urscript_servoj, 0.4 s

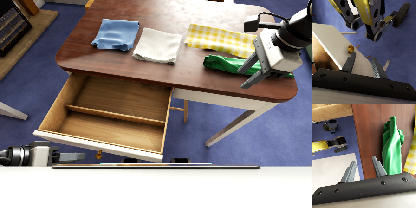R joints 90 71 -94 122 93 -79 -34, 364 -255 861, 2 15 -99, 99 -11 0, 46. L joints -42 112 -36 139 -69 -11 4, 161 243 729, 16 -55 -82, -8 82 -56, 46. Torso joints 331. Base. Head 0 62. Camera 105 0 1185, 47 0 -88, 0 -100 0
servoj([1.5714, 1.2458, -1.6360, 2.1353, 1.6193, -1.3851, -0.5847]) # right
rq_move(149) # right
servoj([-0.7250, 1.9582, -0.6235, 2.4290, -1.1985, -0.1836, 0.0696]) # left
rq_move(149) # left
set_torso([0.331])
set_base([0.000, 0.000, 0.0000])
set_head([0.0003, 1.0814])

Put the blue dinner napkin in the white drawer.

servoj([1.5720, 1.1841, -1.6279, 2.1328, 1.6176, -1.3795, -0.5214]) # right
servoj([-0.2956, 1.9165, -0.8042, 2.3749, -1.0674, 0.2693, 0.1002]) # left
set_base([0.000, 0.000, -0.0001])
set_head([0.0002, 1.0796])
